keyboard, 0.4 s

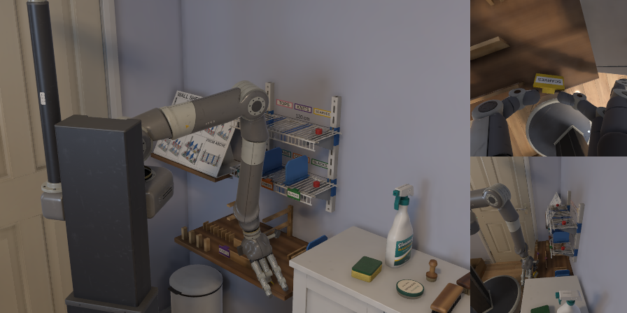R 93 1104 1811, 21 97 9, 38 0 -92, 29, tips 0 -27 158, 30 122 160, 0 25 161, -30 125 157. Base. Camera 1131, 0 34 94, 100 0 0

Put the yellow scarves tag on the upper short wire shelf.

> d1 f5 w1 x2 thumb 0 3 0 middle 0 -3 0
